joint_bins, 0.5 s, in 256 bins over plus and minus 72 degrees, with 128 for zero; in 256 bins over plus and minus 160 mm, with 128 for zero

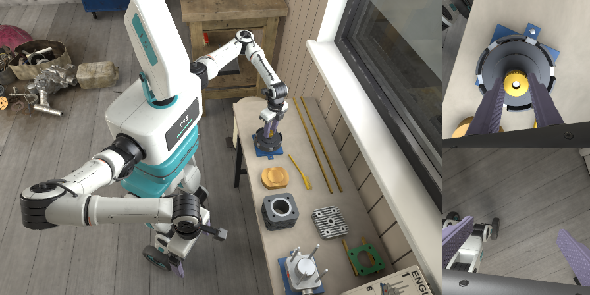R joints -15 128 26 111 -54 83 -148, 382 -335 305, 0 0 -100, 0 -100 0, 128. L joints 94 82 -104 121 85 -81 -163, 354 375 97, 0 0 -100, 38 93 0, 35. Torso joints 392. Base. Camera 593 -576 1188, -29 55 -79, 88 47 1

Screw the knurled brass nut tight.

128 128 128 128 128 128 128 255 129 128 127 128 128 128 127 99 128 128 128 128
